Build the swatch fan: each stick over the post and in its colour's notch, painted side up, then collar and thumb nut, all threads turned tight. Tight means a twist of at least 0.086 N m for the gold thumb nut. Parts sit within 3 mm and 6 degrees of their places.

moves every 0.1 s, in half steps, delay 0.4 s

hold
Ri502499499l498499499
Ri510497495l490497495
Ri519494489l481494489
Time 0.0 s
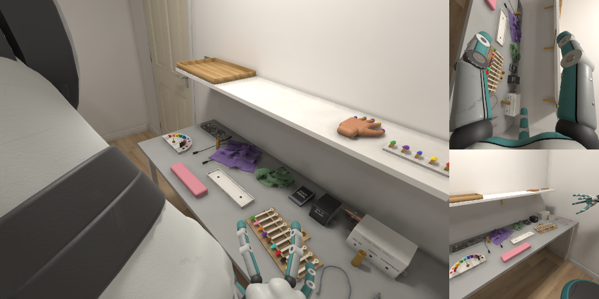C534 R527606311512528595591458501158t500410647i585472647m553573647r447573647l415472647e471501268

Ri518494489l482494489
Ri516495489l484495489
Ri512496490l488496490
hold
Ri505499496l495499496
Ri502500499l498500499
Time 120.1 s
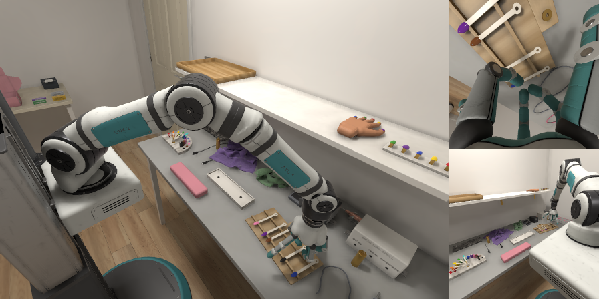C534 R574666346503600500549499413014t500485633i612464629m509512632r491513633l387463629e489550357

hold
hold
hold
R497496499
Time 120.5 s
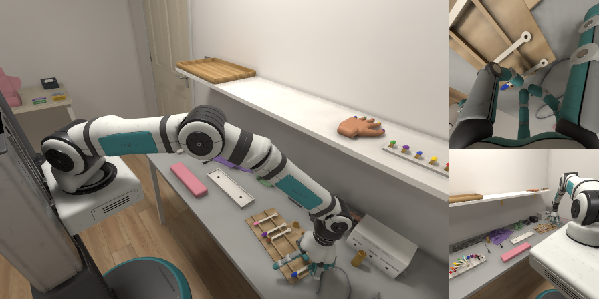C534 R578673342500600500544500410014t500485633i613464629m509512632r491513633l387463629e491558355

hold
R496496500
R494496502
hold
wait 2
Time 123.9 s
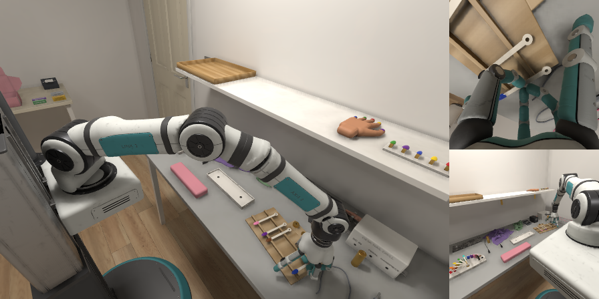C534 R577675342500600500545500411007t500489633i606466636m507509633r493510632l395466636e491558355

hold
hold
hold
hold
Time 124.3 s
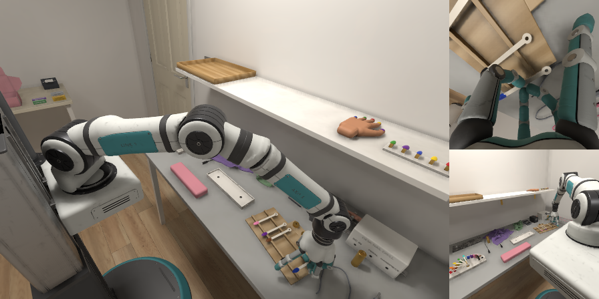C534 R577673342500600500545500411007t500489633i604466637m507509633r493509632l396466636e491557355

hold
R494480506500498500500
R488460515499494498500
R472444537499486491500
R454442558497480485500
R446440571496476479500
R440442574497472473500
R437448579496470472500
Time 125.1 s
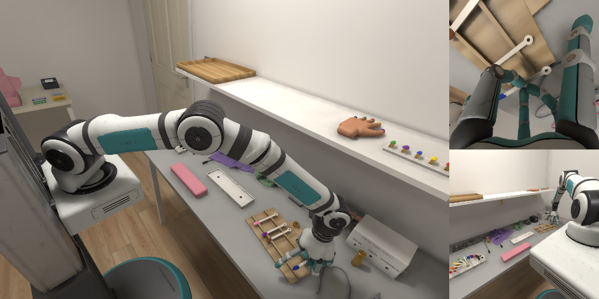C534 R576668344501600499548499412007t500489633i604466637m507509633r493509632l396466636e488548357

R434454583494468473500
R434462585496464479500
R432468586496462486500
R433478588494460494500
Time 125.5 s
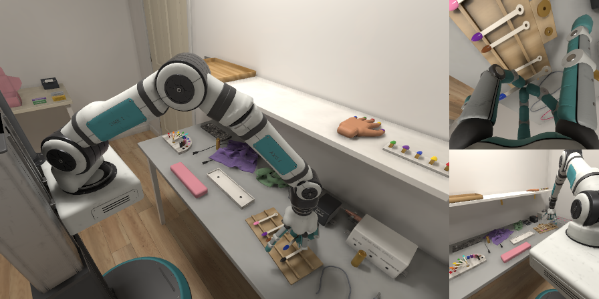C534 R565656360519598499563487423007t500489633i604466637m507509633r493509632l396466636e475524366

R434486590493458500500
R432494591492456503500
R432496591492456503500
R433498588493454500500
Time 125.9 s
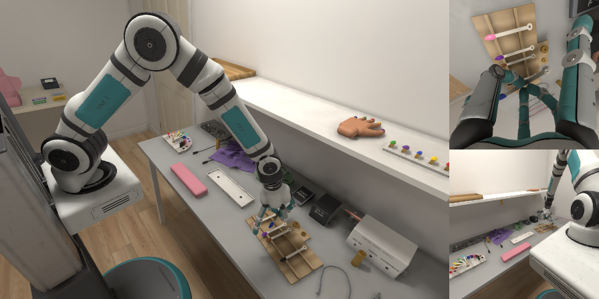C534 R551648379533594502578474444007t500489633i604466637m507509633r493509632l396466636e462512373

R433498588493454500500
R434498590493452500500
R435500592493452500500
R434500590494452499500
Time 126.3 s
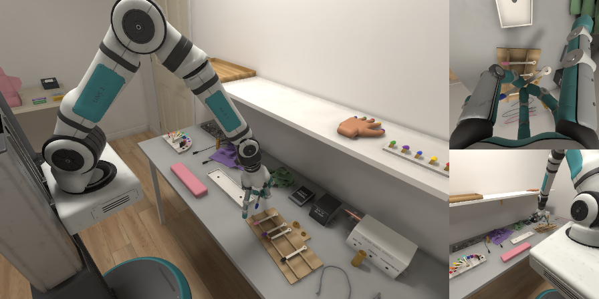C534 R537647399531595507592471474007t500489633i604466637m507509633r493509632l396466636e455507381

R432498591493450497500
R431498589493448497500
R434498590493448497500
R434498590495450496500
